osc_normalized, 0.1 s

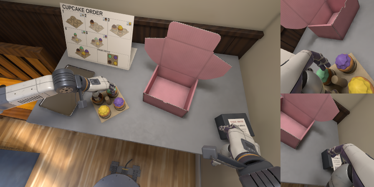R 528 -211 237, 0 0 -100, 100 0 0, 96, tips 15 -12 123, 23 106 124, 6 106 125, -10 40 66, -21 39 60. L 531 284 97, 0 0 -100, -87 49 0, 56, tips 15 -11 124, 24 -82 125, 6 -82 125, -10 -40 66, -21 -39 59. Base. Camera 354 -12 710, 39 22 -89, 49 -87 0

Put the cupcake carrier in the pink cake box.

[0.000, 0.000, 0.000, 0.000, 0.000, 0.000, -1.00, 0.000, 0.000, 0.000, 0.000, 0.000, 0.000, 0.000, 0.000, 0.000, 0.000, 0.000, 0.000, 0.000, 0.000, 0.000, 0.000, 0.001, -0.018, 0.000, 0.000, 0.000, 0.02, 0.000, -0.007, 0.000, 0.000, 0.008, 0.000, 0.000, 0.008, 0.000, 0.000, 0.000, 0.000, 0.000, 0.000, 0.000, 0.000, 0.000, 0.000]
